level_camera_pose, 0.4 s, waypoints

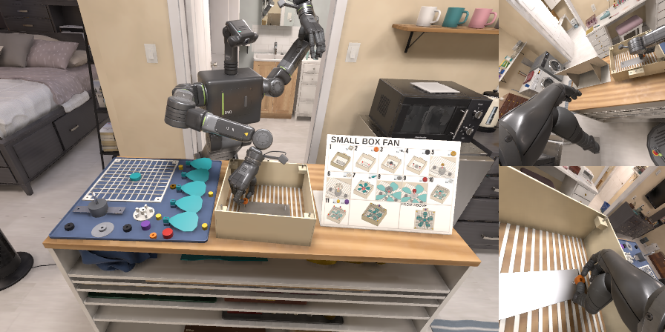R 0 606 707, 0 100 1, -65 1 -76, 6, tips 18 32 106, 18 61 109, 6 44 65, -10 42 58, -21 40 53. L 238 198 1166, 0 100 0, -40 0 92, 96, tips 15 12 123, 21 -106 124, 4 -106 125, -13 -107 122, -28 -104 102. Base. Camera 640, 2 55 84, 100 -3 0
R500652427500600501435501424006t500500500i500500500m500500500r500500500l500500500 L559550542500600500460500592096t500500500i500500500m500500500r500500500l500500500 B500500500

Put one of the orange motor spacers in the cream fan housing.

R500655427500600501435500424002t499501499i501497498m500500501r500500501
